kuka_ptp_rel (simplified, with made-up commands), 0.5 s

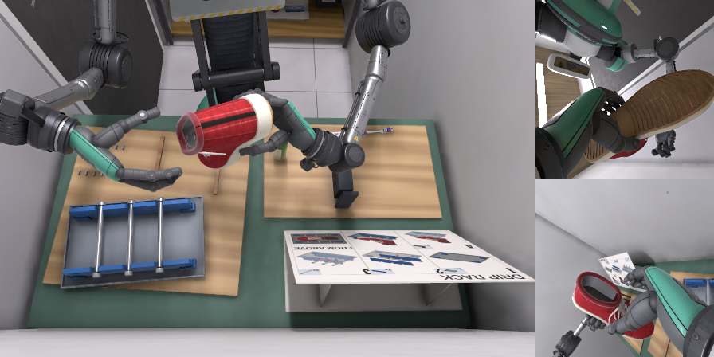R joints 30 14 15 103 79 -96 51, 486 -164 367, -24 96 -16, 94 19 -28, 90, tips 15 -5 124, 21 99 125, 4 99 125, -12 100 122, -27 98 106. L joints 48 26 -53 72 -18 85 -1, 453 -33 315, 19 -94 29, 96 12 -26, 66, tips 17 -6 125, 21 -87 126, 4 -86 126, -12 -85 122, -27 -88 110. Torso joints 328. Base. Camera 782 -60 911, -35 9 -93, 19 98 3

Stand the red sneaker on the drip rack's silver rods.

R: PTP_REL {A1 -5.68, A2 -1.41, A3 -4.67, A4 5.45, A5 -1.51, A6 7.15, A7 4.58}
R: GRIP(89.7)
L: GRIP(50.7)
L: SET_thumb({thumb_x -1.5, thumb_y -0.1, thumb_z -0.1})
L: SET_middle({middle_x 1.1, middle_y -0.2, middle_z 0.4})
